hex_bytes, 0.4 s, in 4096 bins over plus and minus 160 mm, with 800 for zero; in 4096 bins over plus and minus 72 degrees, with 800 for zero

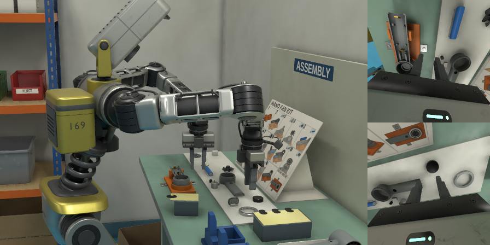R 221 541 1461, 0 100 0, 20 0 -98, 36. L 55 535 1625, 0 100 0, 100 0 5, 28. Base. Camera 604, 0 23 97, 100 -1 0

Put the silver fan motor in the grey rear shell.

5E6515801800800800AB6B7BB2D87C7FF7FFBE6BDF800800800
